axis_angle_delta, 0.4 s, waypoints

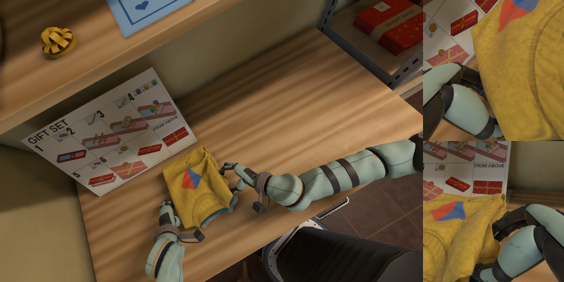R 527 25 57, 34 67 -66, 92 -38 9, 44, tips 13 11 104, 18 67 105, 3 68 105. L 579 209 25, 3 -1 -100, -98 21 -3, 35, tips 13 -18 104, 18 -63 105, 4 -67 104. Base. Camera 422 45 655, 36 -14 -92, -70 -69 -17

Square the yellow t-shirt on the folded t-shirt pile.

right position: -0.4 -1.4 0.2; gripper: 4.5; thumb: 0.0 0.0 0.0; index: 0.0 0.0 0.0; middle: 0.0 0.0 0.0
left position: 0.7 1.8 0.3; rotation: 0.22 -0.97 0.08 0.5; gripper: 4.6; thumb: 0.0 0.9 0.1; index: 0.0 -0.8 0.1; middle: 0.0 -0.3 0.1
base: 0.0 0.0 0.0
